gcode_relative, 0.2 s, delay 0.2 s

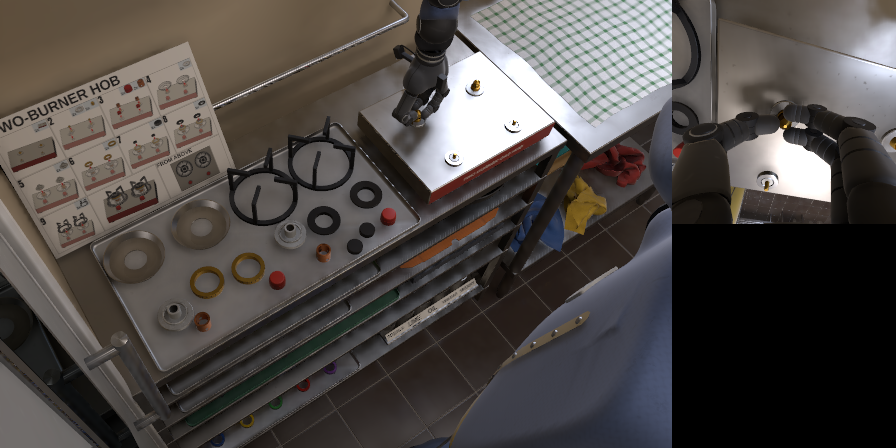R 683 -424 81, 0 0 -100, -2 -100 0, 4, tips 0 -17 158, 15 9 160, -15 10 160. Base. Camera 143 457 1229, 34 -40 -85, -71 -70 4

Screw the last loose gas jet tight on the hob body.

G91 G1 X1.2 Y-0.5 Z-0.7 A0.0 B0.0 C-19.9 S0.0
M100 (thumb) 0.0 1.0 -0.6
M100 (index) 0.0 -1.2 -0.8
M100 (middle) 0.0 -1.0 -0.5
